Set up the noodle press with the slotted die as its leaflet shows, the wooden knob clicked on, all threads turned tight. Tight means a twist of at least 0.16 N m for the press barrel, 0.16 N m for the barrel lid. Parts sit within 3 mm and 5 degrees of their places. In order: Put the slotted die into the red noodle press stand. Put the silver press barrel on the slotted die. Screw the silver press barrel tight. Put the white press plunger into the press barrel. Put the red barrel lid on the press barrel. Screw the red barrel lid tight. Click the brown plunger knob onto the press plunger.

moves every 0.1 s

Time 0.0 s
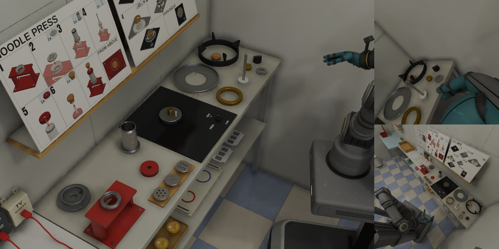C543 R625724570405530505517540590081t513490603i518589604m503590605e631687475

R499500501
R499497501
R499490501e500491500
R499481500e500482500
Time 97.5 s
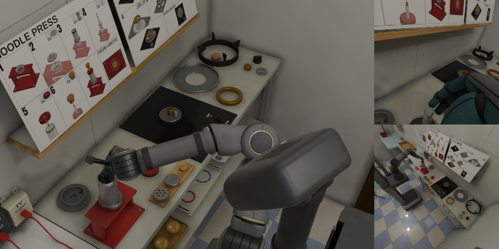C543 R445732454448585511521500598027t513519605i518558605m504558605e543686433

hold
R507489500500499499500t500495500i500506500m500506500
R514480500500496498500t500489500i500512500m500512500
R523476507500490497500t500484500i500516500m500516500e532513503
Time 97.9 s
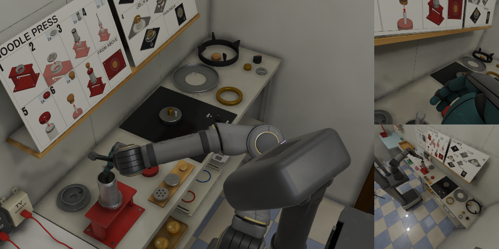C543 R448728453449586509517500598041t513513605i518567605m504567605e546686432

R528480516499484495500t500482500i500517500m500517500e539523507
R531487526500481493500t500482499i500517499m500518500e541530508
R531495531500479493500t500487499i500510500e536532507
R527505533501479493500i500507499e530532507
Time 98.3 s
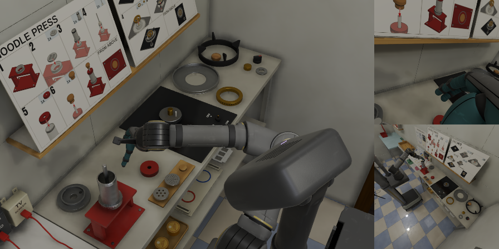C543 R460724462456590497492500600081t513493604i518586605m504586605e561696435

R523513535501479493500e523531507
R517520534501479492500t500499500e515525506
R513526533502479492500e510515502
R509530531503479493500e506506499
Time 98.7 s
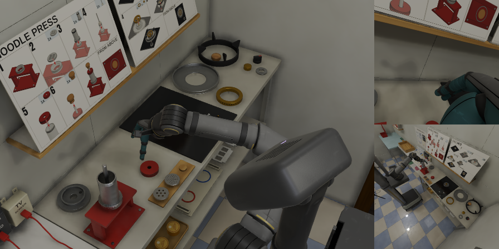C543 R467732475467594488466500594081t513491604i518584606m504587605e567705437

R507532530503479493500e502502500
R505533529504479494500e497504504
R503533528504479494500e494507508
R501534527505479494500e491508510
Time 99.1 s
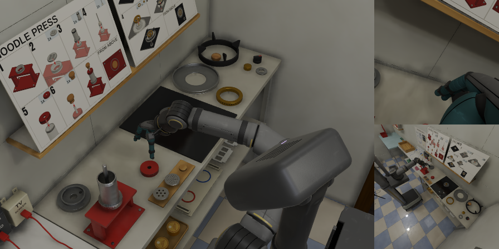C543 R469743484477596485444500583081t513491604i518584606m504587605e567707439

R500535526505479494500e489507511
R500536525505479495500e488508511
R500537524506479495500e486509512
R500537523506479495500e484511513
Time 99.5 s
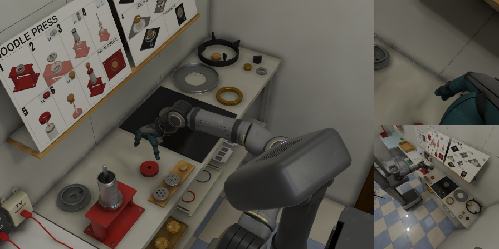C543 R469759495490599487421500562081t513491604i518584606m504587605e562710443

R499537523507480496500e484513513
R499538522507480496500e483515513
R499539520507479497500e483517512
R499540517507479497500e483517511
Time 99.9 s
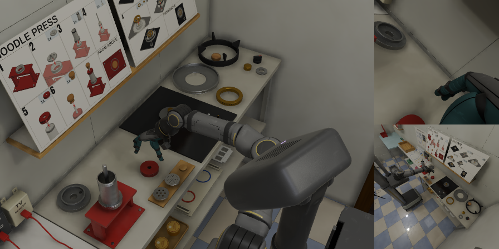C543 R469773503497600493408500538081t513491604i518584606m504587605e556716448

R499540514507480497500e483517510
R499539510507483498500e485516509
R499535506505487499500e488512506
R499523503e492505503
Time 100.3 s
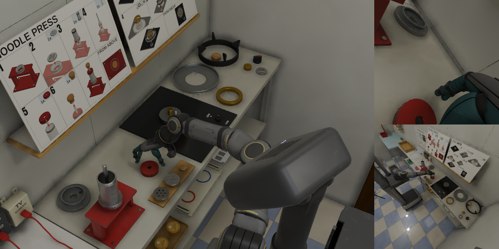C543 R469786507500600499402500520081t513491604i518584606m504587605e550722451

Re496501501
R500501500501500500500
hold
hold
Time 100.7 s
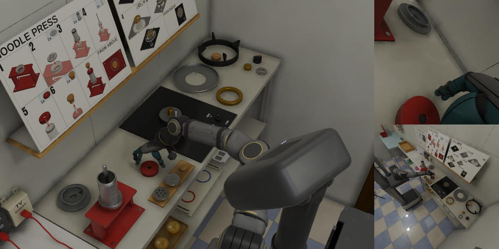C543 R469789507500600501402500518081t513491604i518584606m504587605e549722452

R499500500
R498502500
R498504500
R498505500e495499502
R499505500e495496501
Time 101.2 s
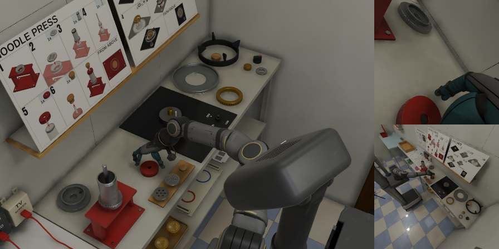C543 R468790507500600500402500518081t513491604i518584606m504587605e548723452

R499505500e495496501
R500506500e496500502
R499505500e496498501
R500506500t500503500i500501499m500497500e497499501
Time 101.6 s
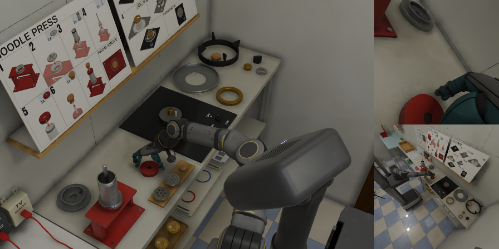C543 R468792507500600500402500518081t513491604i518584606m504587605e547722452

R499505500t500508500i500495499m500491500e496499501
R500506500t500513500i500492499m500487500e496499501
Rt500513500i500493499m500488500
Rt500513500i500492499m500488500
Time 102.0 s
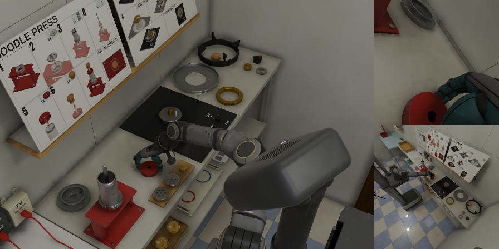C543 R468794507500600500402500518062t513502604i518577605m504576605e546721452

Rt500503500i500499500m500499500
Rt500508501i500496501m500498500
Rt500515501i500493501m500497500
Rt500516500i500491500
Rm500495500
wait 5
R499501499
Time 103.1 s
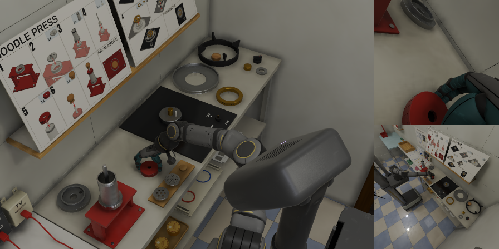C543 R468794507500600500402500518060t513503605i518576605m503576605e546721452

hold
hold
hold
R499486497499496500500
R498470493499491500500
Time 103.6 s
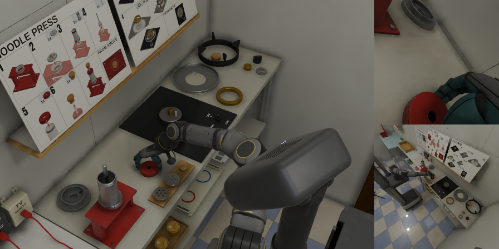C543 R468793506500600500401500516060t512503604i518576605m503576605e546720452

R496455487500485500500
R493450480500481500500
R491448475500479500500
R491448473500478500500
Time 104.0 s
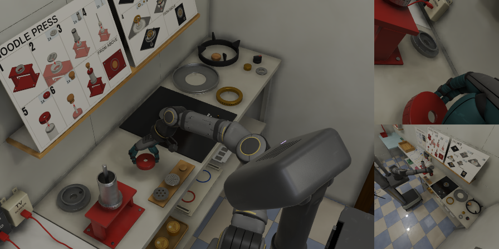C543 R466776500500600500400500494060t512503604i518576605m503576605e547715450

R492447472499477500500
R492448472499477500500
R491448472499477500500t502515500i499491501
R491449472499477500500
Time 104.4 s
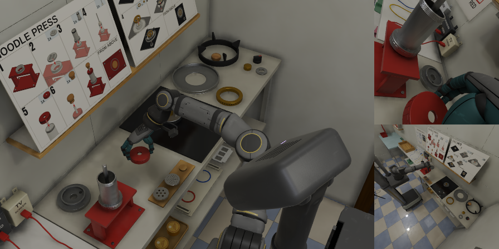C543 R463756489500600500406500466060t513503605i518576605m503576605e545709449

R490449472499477500500
R490449471500478500500
R489450469500478500500
R487451468499478500500
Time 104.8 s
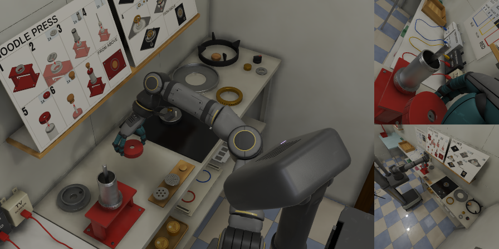C543 R460737479500600500420500440060t514503605i517576606m503576605e538704447

R484455465499477500500
R481460463500477499500
R475471460500477499500
R471483459499479500500
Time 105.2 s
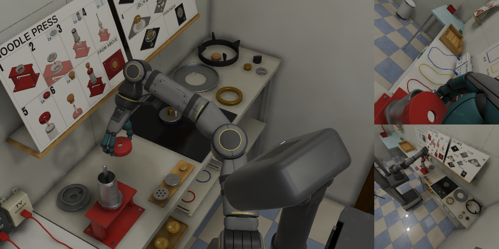C543 R453722465500600500441500419060t514503605i517576606m503576605e526700445

R472500464499483500500t499514500i499490500m501494499
R478512473500488500500
R487512486500493500500
R494506495
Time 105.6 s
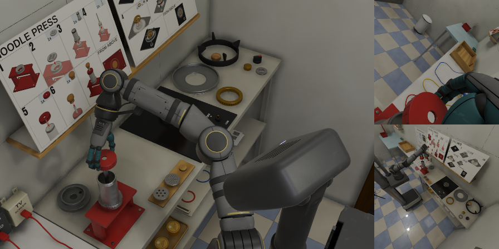C543 R445724454500600500455500411060t513503605i517576606m504576605e519701444

hold
R500500500
hold
hold
R500502500
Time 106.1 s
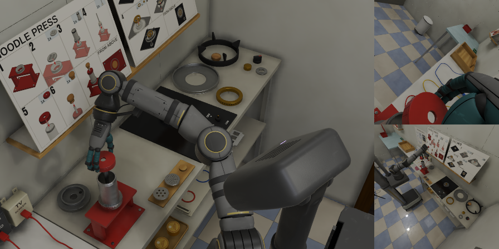C543 R444725454500600499457500410060t513503605i517575606m504576605e518702444

R500504500500501499500
R500506500
R500506500500500498500
R500506500
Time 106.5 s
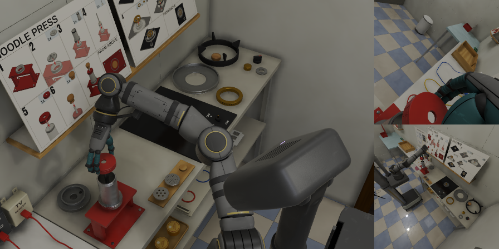C543 R444727454502600499456500410060t513503605i517575606m504576605e519702445

R500506500500500498500
R500506500
R500506500
R500506500500500499500
